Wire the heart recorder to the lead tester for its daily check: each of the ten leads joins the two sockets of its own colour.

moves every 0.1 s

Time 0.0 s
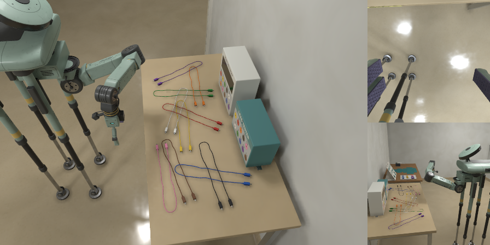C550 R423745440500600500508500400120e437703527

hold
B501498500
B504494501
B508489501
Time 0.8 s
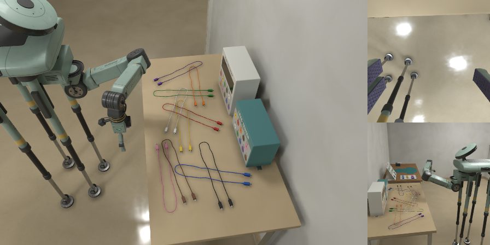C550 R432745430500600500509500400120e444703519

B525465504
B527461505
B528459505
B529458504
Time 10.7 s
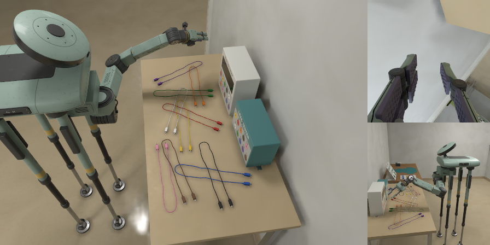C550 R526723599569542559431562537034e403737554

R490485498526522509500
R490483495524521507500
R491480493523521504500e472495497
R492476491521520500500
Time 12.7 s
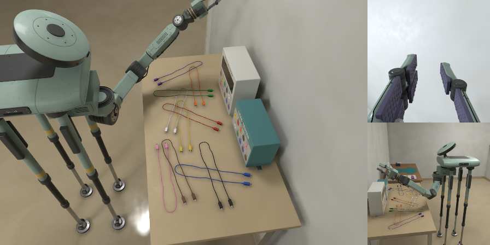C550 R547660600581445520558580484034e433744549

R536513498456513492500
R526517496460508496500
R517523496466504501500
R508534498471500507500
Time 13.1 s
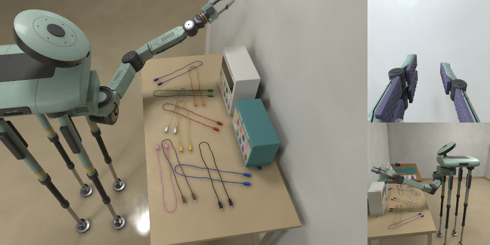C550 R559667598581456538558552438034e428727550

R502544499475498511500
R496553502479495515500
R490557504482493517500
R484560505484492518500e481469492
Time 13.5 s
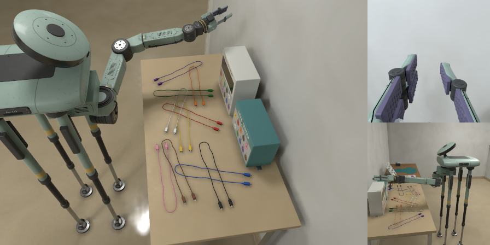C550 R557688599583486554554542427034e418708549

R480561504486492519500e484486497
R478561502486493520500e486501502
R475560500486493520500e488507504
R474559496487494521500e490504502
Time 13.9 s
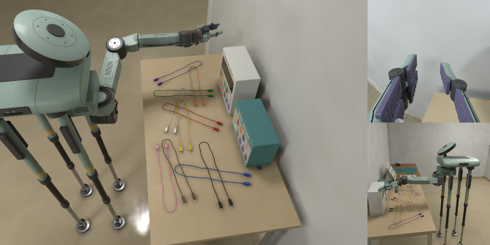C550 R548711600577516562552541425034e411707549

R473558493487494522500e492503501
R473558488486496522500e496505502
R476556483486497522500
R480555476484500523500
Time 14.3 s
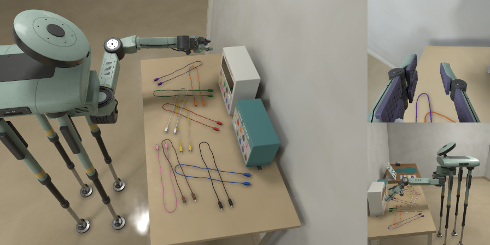C550 R537736597562549561544542421034e409709550

R487551468483503523500
R494549460481507523500e521503499
R501545455480510521500e528507499
R507539452479512519500e532513499
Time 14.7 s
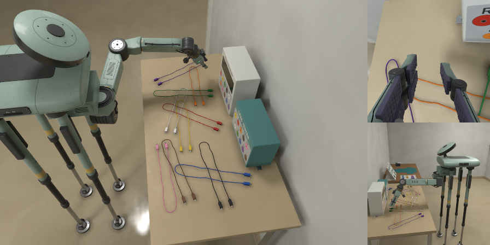C550 R531760580541583538523531408034e416710550

R511535451479513516500e534519499
R511528456482513512500e530520499
R509521464485511509500e525518498
R506515474488509507500e519512497
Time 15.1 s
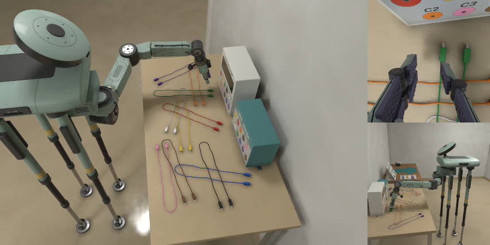C550 R535772562528596507501507400034e428718549

R504510483492506504500e512509498
R502505492
R501502497
R500500500500500500500
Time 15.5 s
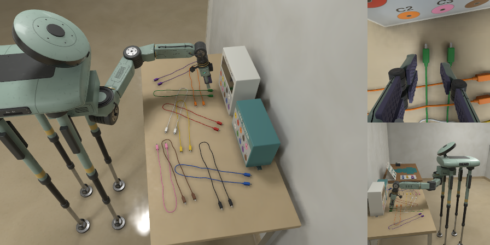C550 R536775557524597499495500400034e432720548

hold
R500502501
R500512503
R500522505
R500523504
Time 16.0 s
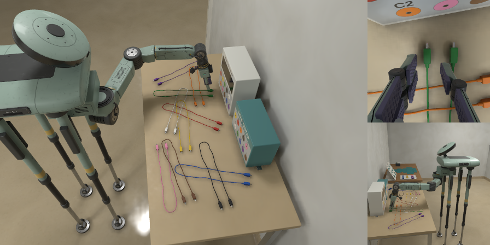C550 R536779558524597499495500400034e432723549

R499518501
R499509500
R500503500
hold
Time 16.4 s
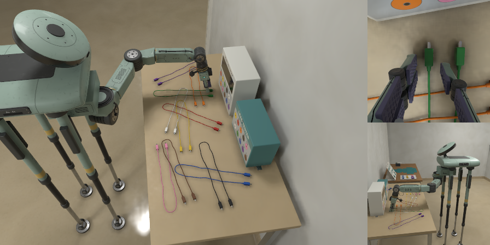C550 R536784558524597499495500400034e431726549

hold
hold
R500502500
R500503500
R500504500
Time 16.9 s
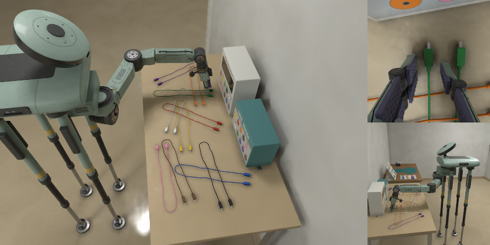C550 R536785558524597499495500400034e431726549

R500503500
R500503500
R500503500
R500504500
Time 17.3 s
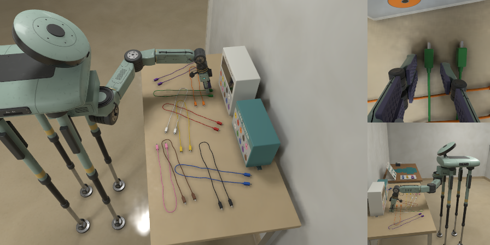C550 R536787558524597499495500400034e431727549

hold
R500500500
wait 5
R502500499500500500486
R503500499500499500466
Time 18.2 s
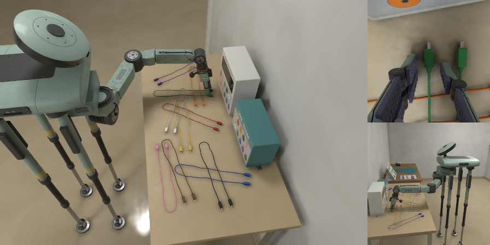C550 R536787558524597499495500400034e432727549

hold
R501500500
hold
hold
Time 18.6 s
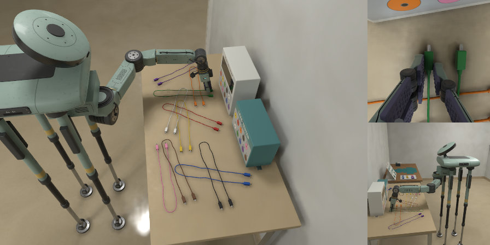C550 R537787558524597499496500400013e432727549

hold
hold
hold
hold
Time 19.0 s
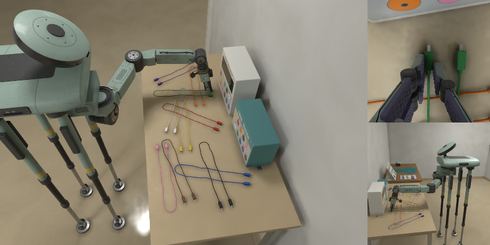C550 R537787558524597499496500400012e432727549

hold
hold
hold
R499500500
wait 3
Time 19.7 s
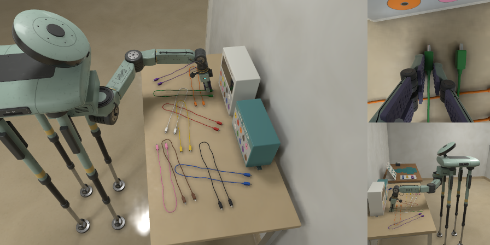C550 R537787558524597499496500400012e432727549

R501492499
R501483495
R501476481
R501476465500499500500e502481497
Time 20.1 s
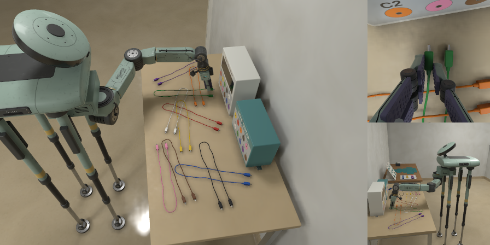C550 R537779553525597499496500400012e432725549

R502479450500497501500
R502484442500496501500
R502488437499496500500e507486495
R501492438499496500500e511486493
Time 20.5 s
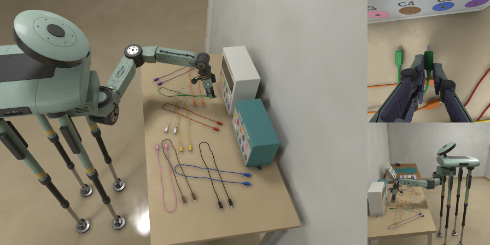C550 R538773528524597501502500400012e434717547

R502495439499496500500e516487491
R503497437499496500500e522489488
R505498438500496500500e525490486
R506499438500496500500e529492483
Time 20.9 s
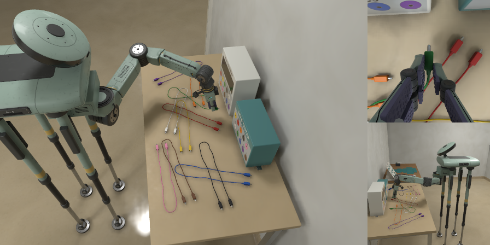C550 R539772502524597503508501400012e442712542

R508501438499496500500e532492480
R510503438499496500500e535494476
R515505439500496500500e539497472
R519506445500497500500e539502470
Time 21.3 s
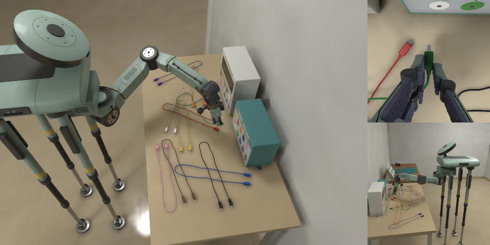C550 R544773475524597504514500401012e457709532

R525508455e536505470
R527510469e530507473
R525508483
R519505494
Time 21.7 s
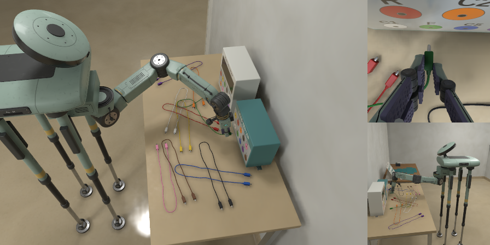C550 R555777464523597504515500401012e471712520

R510502500
hold
R500500501
R500500501
hold
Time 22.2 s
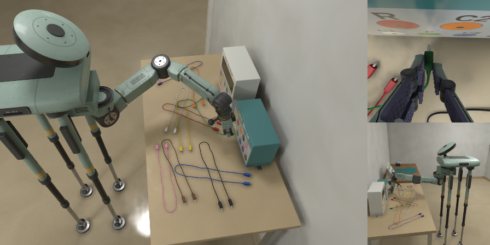C550 R556777464524597504515500401012e472713519

hold
R505500501
R509500501
R510500501
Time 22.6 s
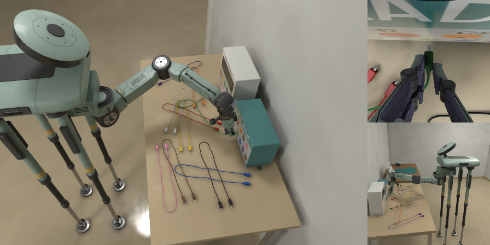C550 R559777464524597503515500401012e473713518

R509500501
R508500501
R507500501
R506500501
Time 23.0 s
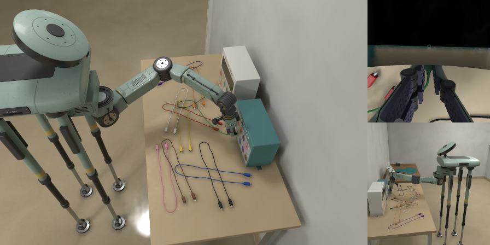C550 R561777464523597503515500401012e474714516

hold
hold
R506501501
R508501502
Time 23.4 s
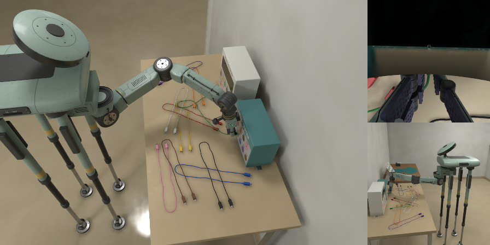C550 R561777465522597503515500401012e475715516

R509501502
R509501502
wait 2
R506501501
hold
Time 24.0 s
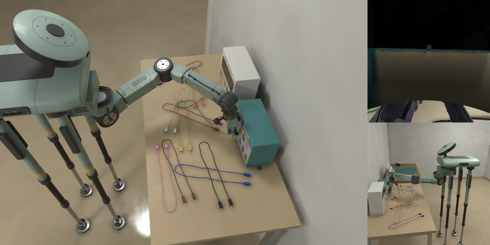C550 R562777465522597503515500401012e475715515

R503501501
R500501500e497495502
R499500500e497496502
R499500500e498499502
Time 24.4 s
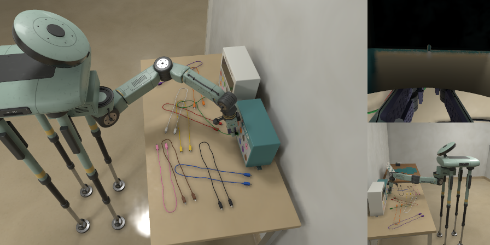C550 R562777465524597504515500401012e475714516

R499500500
hold
hold
R499500500500500500510
R499500500500500500509
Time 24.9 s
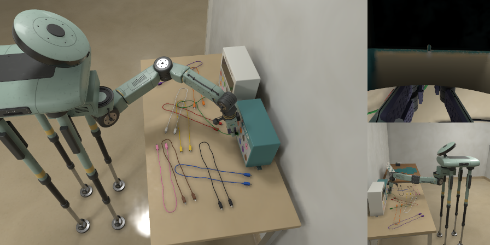C550 R562777465524597503515500401012e474714516

hold
hold
R499499500500499500513
R497492500
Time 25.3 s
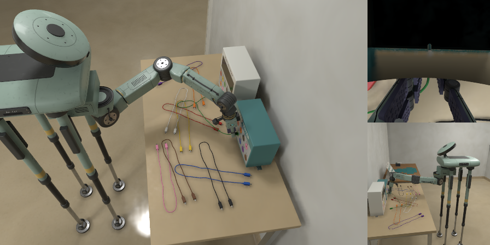C550 R562777465524597504515500401021e474714516

R493486502500501500500
R481483511500509500500
R470485522500518501500e470492530
R466487534500525501500e461497538
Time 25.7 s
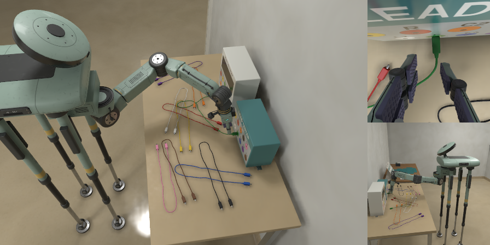C550 R554771469524597501502500400034e467711524

R469492542500530500500e459507539
R473497549500533500500e459514537
R475499552500534501500e462517531
R478501551500533501500e467520525
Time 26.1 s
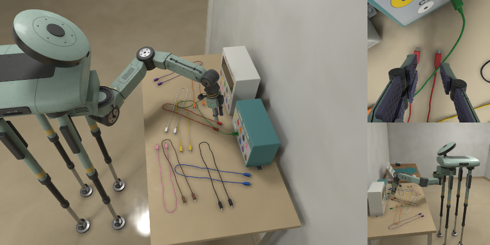C550 R543768489523597490458500409034e450715539

R480503553500533501500e471519520
R482504553500534501500e476518515
R483506553500534500500e482516511
R484508552500534500500e487515508
